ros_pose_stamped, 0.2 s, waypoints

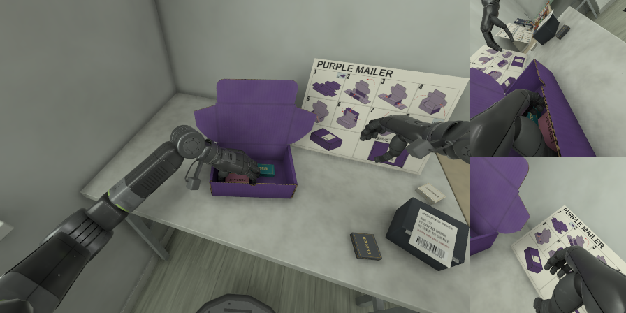R 503 -340 160, 25 7 -97, 93 25 26, 51, tips 15 14 124, 21 80 126, 4 80 126, -13 80 122, -27 83 109. L 478 13 22, 17 -10 -98, -2 99 -11, 88, tips 14 6 124, 21 -96 125, 4 -96 125, -13 -96 122, -27 -96 107. Base. Head 3 44. Camera 109 2 544, 67 4 -74, 5 -100 -1
right_pose: {position: {x: 0.5027, y: -0.3395, z: 0.1603}, orientation: {x: 0.604, y: 0.786, z: 0.106, w: 0.079}}
right_gripper: {position: 0.0510}
right_thumb: {thumb_x: 0.0150, thumb_y: 0.0138, thumb_z: 0.1242}
right_index: {index_x: 0.0209, index_y: 0.0796, index_z: 0.1255}
right_middle: {middle_x: 0.0042, middle_y: 0.0799, middle_z: 0.1258}
right_ring: {ring_x: -0.0130, ring_y: 0.0805, ring_z: 0.1219}
right_little: {little_x: -0.0274, little_y: 0.0827, little_z: 0.1094}
left_pose: {position: {x: 0.4777, y: 0.0129, z: 0.0217}, orientation: {x: -0.014, y: 0.995, z: -0.052, w: 0.086}}
left_gripper: {position: 0.0876}
left_thumb: {thumb_x: 0.0145, thumb_y: 0.0064, thumb_z: 0.1240}
left_index: {index_x: 0.0208, index_y: -0.0963, index_z: 0.1255}
left_middle: {middle_x: 0.0044, middle_y: -0.0961, middle_z: 0.1254}
left_ring: {ring_x: -0.0126, ring_y: -0.0963, ring_z: 0.1216}
left_little: {little_x: -0.0273, little_y: -0.0960, little_z: 0.1065}
base: {forward: 0.0000, left: 0.0000, turn_left: 0.000}
head: {pan: 0.052, tilt: 0.768}

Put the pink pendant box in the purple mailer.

right_pose: {position: {x: 0.5027, y: -0.3396, z: 0.1602}, orientation: {x: 0.604, y: 0.786, z: 0.105, w: 0.080}}
right_gripper: {position: 0.0513}
right_thumb: {thumb_x: 0.0155, thumb_y: 0.0135, thumb_z: 0.1249}
right_index: {index_x: 0.0209, index_y: 0.0799, index_z: 0.1257}
right_middle: {middle_x: 0.0043, middle_y: 0.0801, middle_z: 0.1258}
right_ring: {ring_x: -0.0130, ring_y: 0.0806, ring_z: 0.1219}
right_little: {little_x: -0.0274, little_y: 0.0827, little_z: 0.1087}
left_pose: {position: {x: 0.4775, y: 0.0129, z: 0.0237}, orientation: {x: -0.014, y: 0.995, z: -0.052, w: 0.086}}
left_gripper: {position: 0.0872}
left_thumb: {thumb_x: 0.0151, thumb_y: 0.0056, thumb_z: 0.1245}
left_index: {index_x: 0.0208, index_y: -0.0962, index_z: 0.1255}
left_middle: {middle_x: 0.0045, middle_y: -0.0963, middle_z: 0.1254}
left_ring: {ring_x: -0.0125, ring_y: -0.0966, ring_z: 0.1215}
left_little: {little_x: -0.0275, little_y: -0.0974, little_z: 0.1065}
base: {forward: 0.0001, left: 0.0001, turn_left: 0.000}
